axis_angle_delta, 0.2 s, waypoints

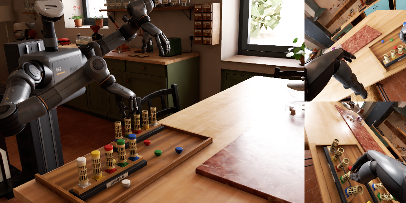R 507 -161 136, -1 1 -100, 97 26 0, 6, tips 17 36 124, 25 59 125, 6 57 125, -13 40 67. L 504 161 334, 0 0 -100, -97 26 0, 96, tips 17 13 122, 29 -106 123, 6 -107 125, -18 -107 121. Camera 1048 -1196 549, -37 88 -30, 93 37 -4

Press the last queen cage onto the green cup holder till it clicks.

right position: 0.0 -0.1 -0.9; gripper: 0.4; thumb: 0.0 0.1 0.0; index: 0.0 -0.1 0.0; middle: 0.0 0.0 -0.1; ring: 0.0 -0.1 0.0
left position: 0.0 0.0 0.0
